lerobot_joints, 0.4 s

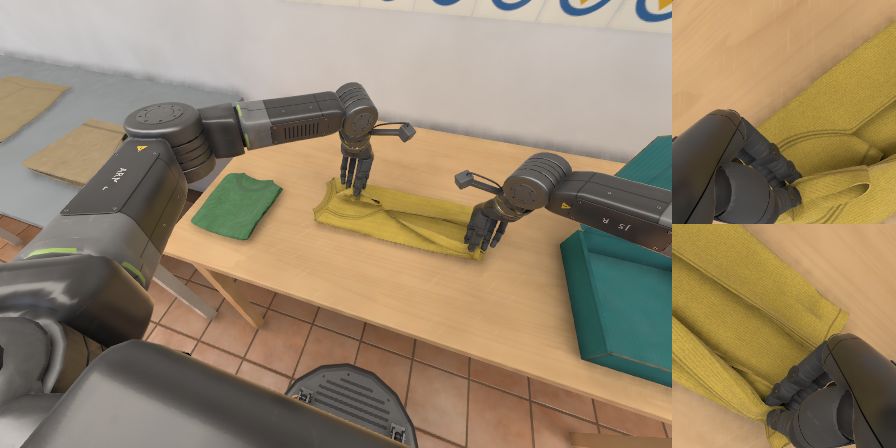R joints 90 37 -104 92 -104 67 -121, 495 -165 38, -41 0 -91, 91 0 -41, 0, tips 15 40 125, 23 51 126, 4 51 125, -13 47 122, -28 49 109. L joints 86 28 -90 78 74 -78 52, 546 124 79, -41 0 -91, -91 0 41, 0, tips 14 -38 125, 22 -50 126, 5 -50 126, -12 -47 122, -27 -49 109. Torso joints 283. Base. Head 18 51. Camera 89 24 564, 56 20 -81, 32 -95 -2
{"right_j1.pos": 89.8, "right_j2.pos": 37.5, "right_j3.pos": -103.9, "right_j4.pos": 91.8, "right_j5.pos": -104.2, "right_j6.pos": 67.4, "right_j7.pos": -121.3, "right_grip.pos": 0, "right_thumb_x.pos": 15.0, "right_thumb_y.pos": 39.6, "right_thumb_z.pos": 124.7, "right_index_x.pos": 23.1, "right_index_y.pos": 51.0, "right_index_z.pos": 125.9, "right_middle_x.pos": 3.8, "right_middle_y.pos": 50.6, "right_middle_z.pos": 125.1, "right_ring_x.pos": -12.7, "right_ring_y.pos": 47.1, "right_ring_z.pos": 121.7, "right_little_x.pos": -27.9, "right_little_y.pos": 49.5, "right_little_z.pos": 109.3, "left_j1.pos": 85.6, "left_j2.pos": 28.0, "left_j3.pos": -89.6, "left_j4.pos": 78.3, "left_j5.pos": 74.2, "left_j6.pos": -77.6, "left_j7.pos": 52.2, "left_grip.pos": 0, "left_thumb_x.pos": 14.3, "left_thumb_y.pos": -38.0, "left_thumb_z.pos": 125.0, "left_index_x.pos": 22.2, "left_index_y.pos": -50.5, "left_index_z.pos": 125.7, "left_middle_x.pos": 4.6, "left_middle_y.pos": -49.6, "left_middle_z.pos": 126.1, "left_ring_x.pos": -12.3, "left_ring_y.pos": -47.0, "left_ring_z.pos": 121.6, "left_little_x.pos": -27.2, "left_little_y.pos": -48.9, "left_little_z.pos": 109.0, "t1.pos": 282.8, "forward.pos": 0.0, "left.pos": 0.0, "turn_left.pos": 0.0, "pan.pos": 18.5, "tilt.pos": 50.9}

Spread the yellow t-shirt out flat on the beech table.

{"right_j1.pos": 88.9, "right_j2.pos": 35.6, "right_j3.pos": -103.5, "right_j4.pos": 87.0, "right_j5.pos": -100.6, "right_j6.pos": 68.3, "right_j7.pos": -125.3, "right_grip.pos": 0, "right_thumb_x.pos": 18.9, "right_thumb_y.pos": 72.6, "right_thumb_z.pos": 108.2, "right_index_x.pos": 18.6, "right_index_y.pos": 32.0, "right_index_z.pos": 116.8, "right_middle_x.pos": 4.7, "right_middle_y.pos": 41.7, "right_middle_z.pos": 120.3, "right_ring_x.pos": -12.7, "right_ring_y.pos": 47.1, "right_ring_z.pos": 121.7, "right_little_x.pos": -27.8, "right_little_y.pos": 49.4, "right_little_z.pos": 109.3, "left_j1.pos": 83.5, "left_j2.pos": 23.8, "left_j3.pos": -89.3, "left_j4.pos": 68.3, "left_j5.pos": 76.3, "left_j6.pos": -77.1, "left_j7.pos": 46.1, "left_grip.pos": 0, "left_thumb_x.pos": 19.4, "left_thumb_y.pos": -71.6, "left_thumb_z.pos": 108.2, "left_index_x.pos": 19.2, "left_index_y.pos": -31.6, "left_index_z.pos": 116.7, "left_middle_x.pos": 5.0, "left_middle_y.pos": -39.4, "left_middle_z.pos": 120.6, "left_ring_x.pos": -12.3, "left_ring_y.pos": -47.0, "left_ring_z.pos": 121.6, "left_little_x.pos": -27.2, "left_little_y.pos": -48.9, "left_little_z.pos": 109.0, "t1.pos": 282.8, "forward.pos": 0.0, "left.pos": -0.1, "turn_left.pos": 0.0, "pan.pos": 18.5, "tilt.pos": 50.9}
